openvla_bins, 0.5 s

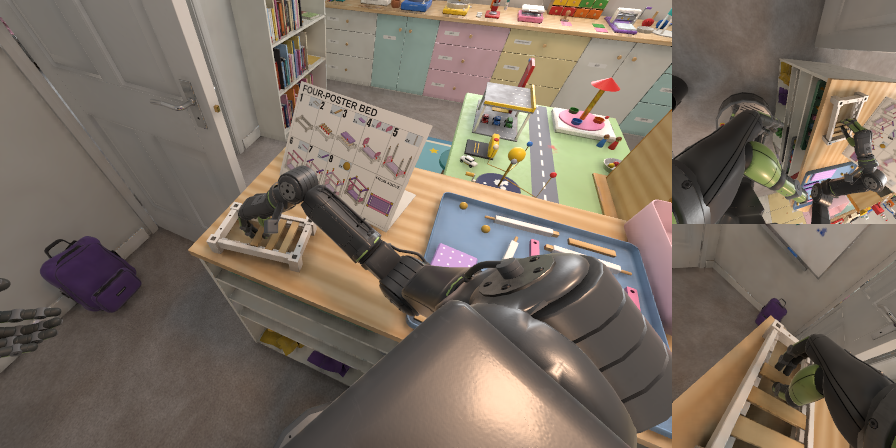R -200 24 718, -10 62 78, -96 -26 9, 15, tips 15 31 124, 24 61 125, 6 62 125, -10 43 56, -22 42 51. L -444 114 397, 90 -19 40, 21 -59 -78, 96, tips 15 12 123, 21 -106 124, 4 -106 125, -13 -107 122, -28 -104 102. Base. Head -37 49. Camera 619, 0 -65 -76

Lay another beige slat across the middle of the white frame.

130 131 131 124 138 120 2 128 128 128 128 128 128 128 128 128 128 128 128 128 128 128 128 128 128 128 128 128 255 128 128 128 128 128 128 128 128 128 128 128 128 128 128 128 128 128 128 128 128
